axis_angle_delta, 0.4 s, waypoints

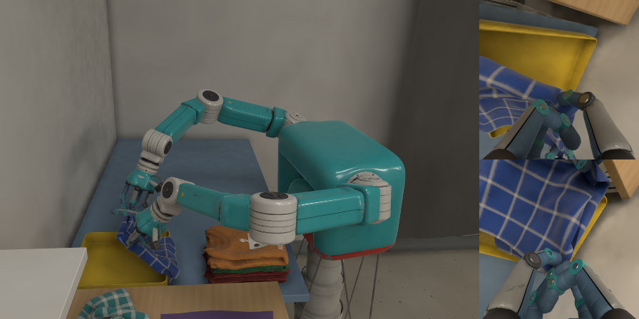R 629 -35 160, 41 24 -88, 89 -33 32, 0, tips 0 -4 120, -17 0 77, 0 9 122, 12 0 97. L 626 96 138, 56 -27 -78, 62 76 18, 1, tips 0 5 121, -17 0 79, 0 -9 123, -98 0 106. Base. Camera 607 1088 786, -24 -89 -38, -97 24 4

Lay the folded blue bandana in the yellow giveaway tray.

right position: 0.8 0.0 -0.9; thumb: 0.0 0.6 -0.5; index: 0.0 0.0 0.3; middle: 0.0 -0.9 -0.5; ring: 0.6 0.0 -1.0
left position: 0.7 0.1 -0.7; rotation: 0.11 -0.17 -0.98 0.8; gripper: 0.0; thumb: 0.0 -0.5 -0.3; index: 0.0 0.0 0.0; middle: 0.0 0.8 -0.4
base: 0.0 0.0 0.0
